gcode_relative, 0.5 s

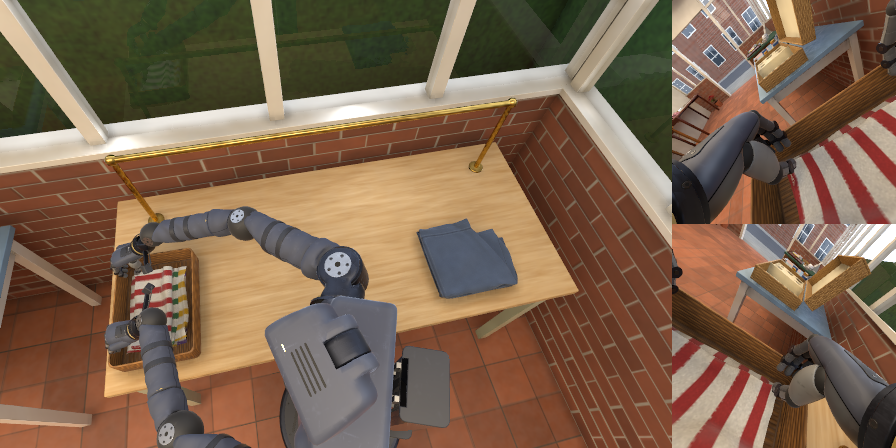R 768 -270 88, 14 11 -98, 93 34 17, 18, tips 15 30 125, 21 63 125, 4 63 125, -12 64 121, -28 65 110. L 693 -74 89, 18 0 -98, -94 -30 -18, 19, tips 15 -30 124, 21 -64 125, 4 -64 125, -13 -64 122, -28 -66 109. Base. Camera 65 113 1273, 4 -49 -87, -99 -14 3

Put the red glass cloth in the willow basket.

T1 G91 G1 X-32.8 Y-12.9 Z45.2 A1.0 B0.6 C-0.1 S18.1
T2 G91 G1 X-33.0 Y-12.2 Z44.7 A-1.2 B0.5 C-3.0 S19.1
